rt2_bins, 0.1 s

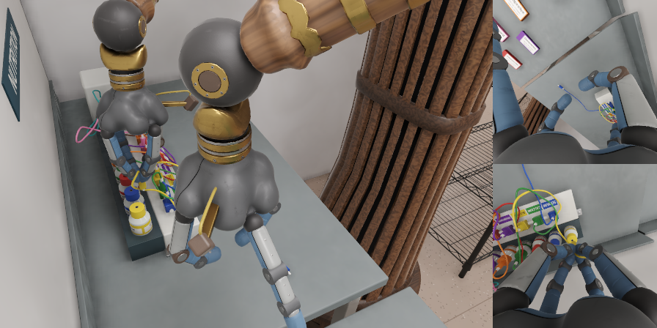R 747 19 1070, 9 11 -99, 91 39 13, 0, tips 0 -10 178, 9 2 180, 0 9 180, -10 2 179. L 707 323 1128, 0 0 -100, 100 8 0, 26, tips 0 23 163, 146 0 157, 0 -23 163, -146 0 158. Base. Camera 861 628 1562, -40 -67 -63, -86 51 1

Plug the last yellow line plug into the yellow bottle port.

0 133 127 124 125 129 129 255 128 128 128 128 128 128 128 128 128 128 128 128 128 128 128 128 128 128 221 128 128 128 128 128 128 128 128 128 128 128 128 128 128 128
